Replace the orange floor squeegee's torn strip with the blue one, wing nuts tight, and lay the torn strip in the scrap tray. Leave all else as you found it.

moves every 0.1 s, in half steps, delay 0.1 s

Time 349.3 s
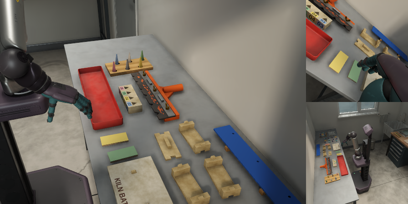C534 R436638437500600500594500535096t515488623i521606624m504606625r487607622l472604602e388543496

hold
Rm500498500
Ri498500500m500481499r500489501l500498501
Ri496500500m500456485r500458494l502476507
Ri495500500m502444462r502436467l506446496
Rm502458456r503448447l507438468
Ri498500500m502481468r502475456l504461454
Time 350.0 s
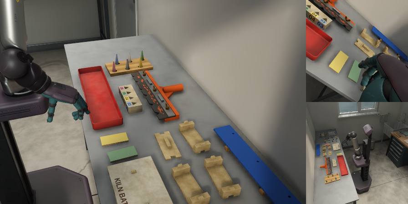C534 R436638437500600500594500535073t515488623i516605624m505548592r489543592l477551599e388543496

Rl502488462
Rm500498493
Rm500500495r500501495l501500494
R504500500r500500498l500500498
R518498500498500496500r500500498
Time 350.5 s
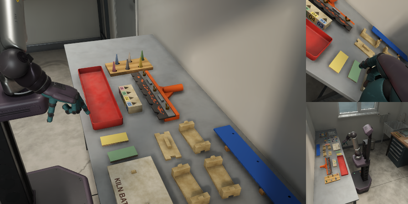C534 R436638437500600500594500535071t515488623i516605624m506544575r490540568l479539560e388543496

R546496501492500490500r500500498
R580492504488500482500r500500498
R618486510483502474500
R652480521481504468500r500501499
R679472536481508462500
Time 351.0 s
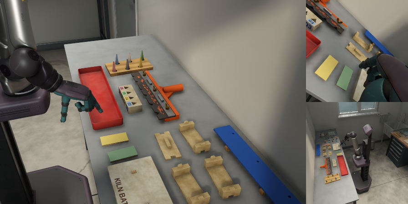C534 R449636437509599494594493535072t515488623i516605624m506544574r490539567l478539560e389543496

R697464556481512458500e510502510
R706458576485516456500e508502510
R702456600491522456500e508502512
R687460626499526462500e512502514
R663470647507532470500e512502518
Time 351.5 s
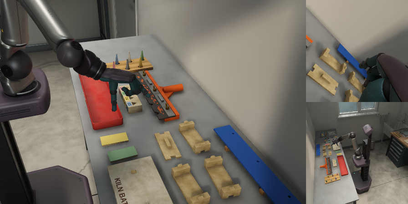C534 R492629451536591481592469526072t515488623i516605624m506544574r490540566l478539560e392544499

R633484669514532482500e514502520
R596504686520534494500e514502522
R560522699524530508500e512502522
R522540706528526521500e512502522
R490550708527522531500e510502522
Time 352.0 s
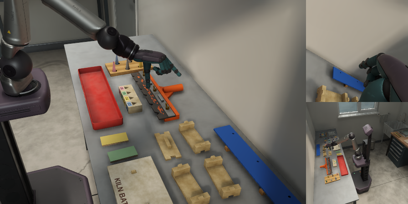C534 R512630486535592484594465502072t515488623i516605624m506544574r490540566l478539560e394544503

R462554701525516539500e510502522
R442554689523512540500
R429550669519506542500
R427542641515502538500
R436532609511500532500
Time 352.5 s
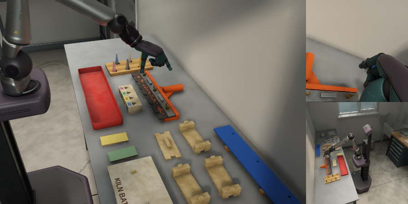C534 R502640522510599496599490491072t515488623i516605624m506544574r490540566l478539560e396544507

R453522573510500522500
R471512541
hold
hold
hold
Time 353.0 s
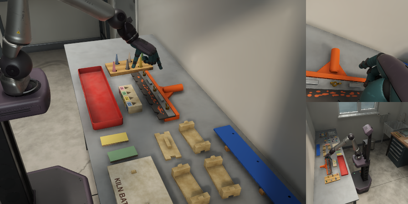C534 R496643532500600500600500491072t515488623i516605624m506544574r490540566l478539560e396544507

hold
hold
hold
hold
R498498496
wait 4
R498506498e500508500
R498520498e500524500
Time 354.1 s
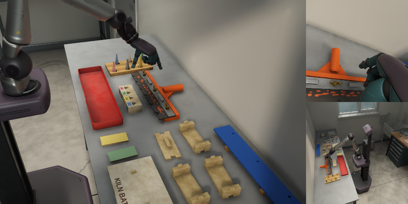C534 R496643531500600500600500491072t515488623i516605624m506544574r490540566l478539560e396544507

R498540498e500540502
R498556498e504552502
R498562500e504556502
R498558500e502556500
R498544500e496552498
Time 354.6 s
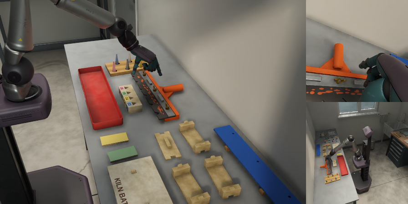C534 R496653531500600500600500491072t515488623i516605624m506544574r490540566l478539560e397554507

R498524498
hold
hold
hold
hold
R498518496t500509501i500491501
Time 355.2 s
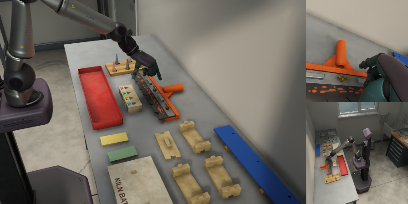C534 R495656531500600500600500491072t515488623i516605624m506544574r490540566l478539560e396558507

R496534494500498500500t500512501i500489501
R496546494t500513501i500487501
R496546494t500512500i500487500
R496534496t500513500i500486500
R496520496t500513500i500487500
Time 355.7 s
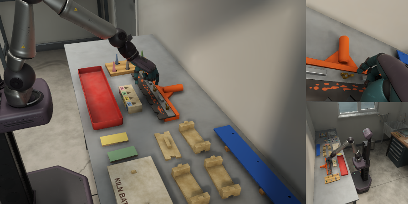C534 R495663530500600500600500491043t515506624i516585625m506544574r490540566l478539560e399559508

Rt500512500i500487500
R498502498498500500500t500511500i499493500
Rt500508500i500495500
Rt500499500
Rt500502499i500492499m500500498r500500499l501500499
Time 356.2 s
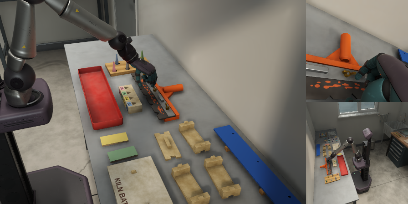C534 R495664530500600499600500492023t515520624i516573625m506544574r490540566l478539560e400559509

Rt500500499i500499500m501500500r500499500l501500500
Rt500506499i500496499m500500499r500500499l500500499
Rt500502501i500502501m500500501r500500501l500500501
Rt500502500i500497500r500501500l500500499
Rt500499501i500501501m500500501r500500501l500500501
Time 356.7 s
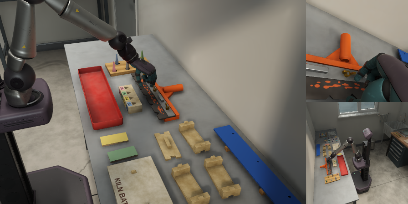C534 R495664530500600499600500492018t515523624i516570625m506543574r490540566l479539559e400559509

R498506498
R498516498502500500500
R500524498i499501500
R500528498
R504522496
R510514494
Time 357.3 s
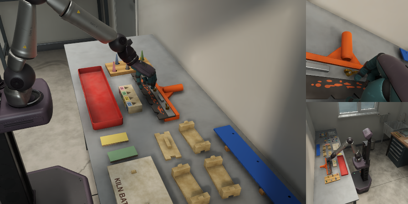C534 R495668530500600500600500492020t515522625i515571626m506543574r490540566l478539560e402560510

R518504496500502500500
R524500498
R526498505500504500500
R526500511
R522500516
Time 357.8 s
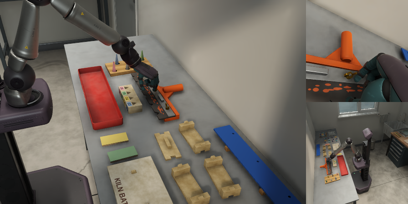C534 R499669530500600500600500490019t515522625i515569625m506543574r490540566l478539560e406562511

R518500522i500504500
R509498528500502500500
R503496530i500504500
R493496530500502500500
R485498528502502500500
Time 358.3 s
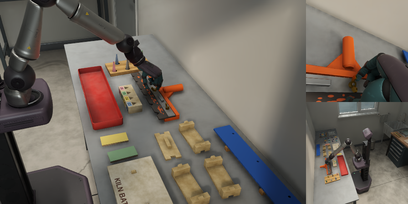C534 R502669534499600500599500489021t515522625i514573625m506544574r490540566l478539560e408563513

R480498524
R474498517500502500500i501498500
R470498511500502500500i501496500
R468498503i501495500
R468498495500502500500i501494500
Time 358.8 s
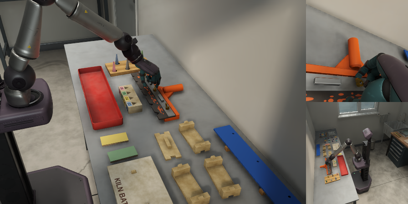C534 R499669538500600500599500487023t515522625i515576626m506544574r490540566l478539560e405562515

R470500485500502500500i501493499
R476500480i501493499
R483500474500504500500i500494499
R491498470i500496499
R497498468500504500500
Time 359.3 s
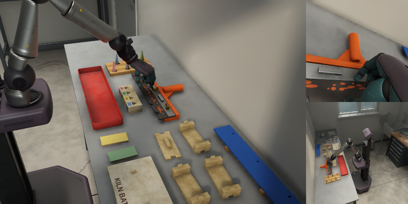C534 R494669537500600500599500486020t515522625i516570625m506543574r490540566l478539560e402560515

R505498468i499499500
R513498472i499501501
R518500476500504500500i498503501
R524500482i498504501
R526500491i498505501
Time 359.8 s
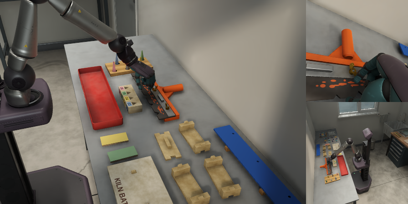C534 R495669531500600500599500484018t515522625i516566625m506543574r490540566l478539560e402561513

R528500497500502500500i499506501
R528500505500502500500i499507500
R526498513
R520498520500502500500i499507500
R513498526500502500500
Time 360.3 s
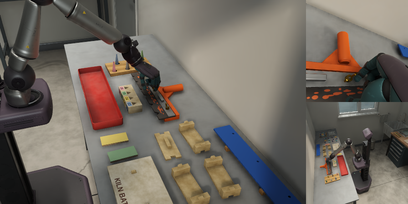C534 R500669531500600500598500483020t515522625i514570625m506544574r490540566l478539560e406562514

R505498530
R499498530500502500500i501502500
R491498528
R485498526502502500500i501499500
R478498520i501497500
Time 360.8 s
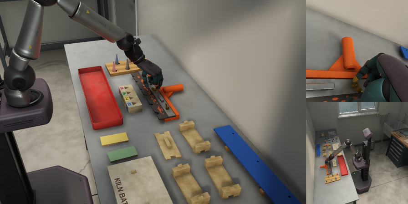C534 R501669536499600500598501481023t515522625i514576625m506544574r490540566l478539560e407563516

R474498515500504500500i501495500
R470498507i501494500
R468498501i501493500
R470500491500502500500i501492500
R472500483
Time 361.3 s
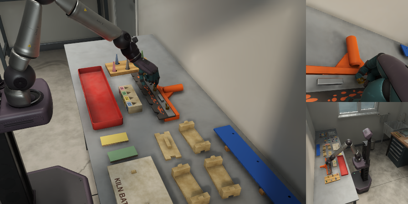C534 R497669539500600500598500479022t515522625i515575626m506544574r490540566l478539560e403561518

R478500478500504500500i500493499
R485498474
R493498470
R501498468500502500500
R509498468i499502500
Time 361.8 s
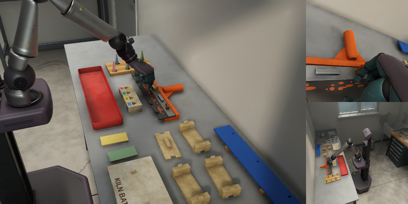C534 R493669535500600500598500478017t515522625i516565625m506544574r490540566l478539560e401560517

R515500472502504500500i499505501
R520500480i499506501
R524500486i500504501
R526498495500502500500i500502500e522508494
R528498501e522510496
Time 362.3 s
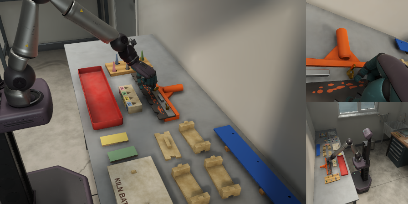C534 R497669531499600501597501476020t515522625i515570626m506544574r490540566l478539560e403561516

R526498509500502500500e522510502
R522498514e520510506
R516498514500502498500e514508508
hold
hold
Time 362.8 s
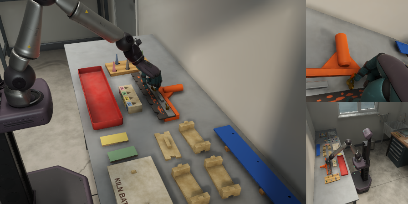C534 R501669533499600500597501475020t515522625i515571625m506544574r490540566l478539560e407563516

Ri500501500
R500498502500500500500
hold
hold
hold
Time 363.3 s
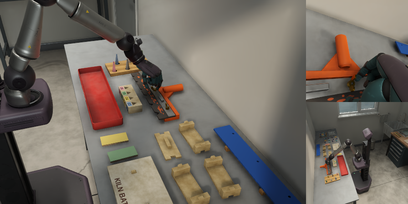C534 R502669533500600500597500474020t515522625i515571625m506544574r490540566l478539560e407563516

R502498510
R502498518500500500500i500501500
R499498526500502500500i500502500
R493498530
R487498528
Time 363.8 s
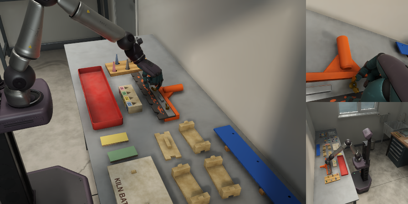C534 R502669535500600500596500473021t515522625i515573625m506544574r490540566l478539560e407563518

R481498526500502500500i501498500
R476498520
R470498511500502500500i501496500
R468498503i501495500
R468500493500502500500i501494500
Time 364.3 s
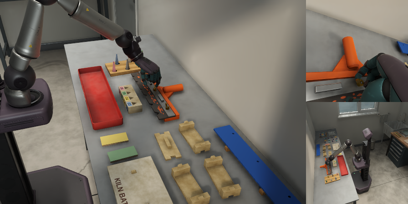C534 R498668539500600500596500472022t515522625i515576626m506544574r490540566l478539560e405562519

R472500487i500493499
R476500482500504500500i500493499
R482498476
R489498470
R497498468i499499500
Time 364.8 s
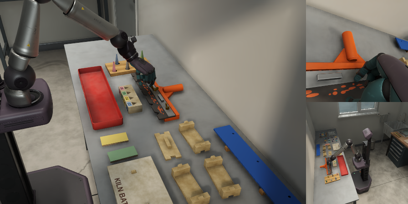C534 R494668537500600500596500471019t515522625i516568625m506544574r490540566l478539560e401561519

R505498466500502500500i499500500
R511500470500504500500i499502500
R519500474i499504500
R524500482i499505501
R526500489500502500500i499506501
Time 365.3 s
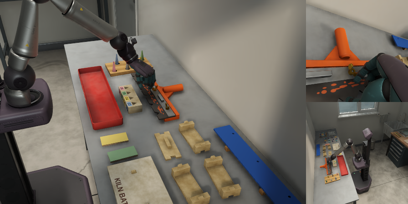C534 R495668532500600500595500469018t515522625i516566624m506544574r490540566l478539560e402561517

R528498499i498507501
R528498505502504500500i498507501
R526498513i499507501
R522498518i499507500
R516498524500502500500i500505500
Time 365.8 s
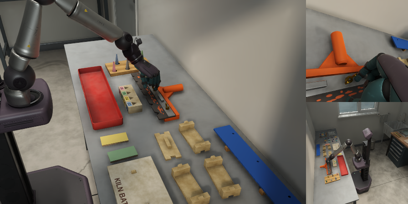C534 R501668532500600500595501467020t515522625i514571626m506544574r490540566l478539560e406563518

R507498528
R499498530500502500500
R495498528i501500500
R502498510i501498500
R510498488t500506500i501499500
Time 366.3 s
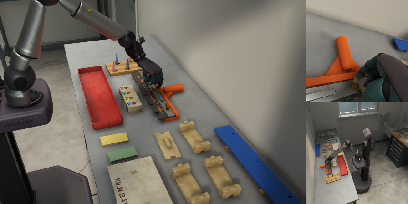C534 R502668537499600500594501466023t515522625i514577626m506544574r490540566l478539560e407564520

R513500462
R509500448i501499500
R503500454t500503499i501494499r500500499l501500499
Rt500501500i500494500
Ri500495500
